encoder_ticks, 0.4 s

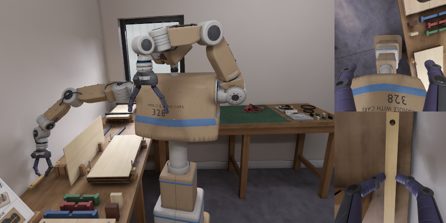R joints 64 87 -120 53 -23 35 157, 206 -736 41, 26 5 -97, 20 -98 1, 16, tips 0 -16 145, 0 16 146. L joints 164 -19 -128 78 -9 77 -44, 280 -51 466, 0 0 -100, 0 -100 0, 126, tips 0 75 146, 0 -74 147. Torso joints 618. Base. Camera 1008 237 688, -92 -27 -29, -26 96 -5
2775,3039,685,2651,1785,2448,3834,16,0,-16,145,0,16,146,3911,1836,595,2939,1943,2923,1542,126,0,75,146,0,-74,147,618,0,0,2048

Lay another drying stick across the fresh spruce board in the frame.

2850,3078,731,2677,1642,2418,3738,1,0,-3,140,0,-1,139,3910,1836,595,2938,1943,2923,1542,126,0,75,146,0,-74,147,618,0,0,2048
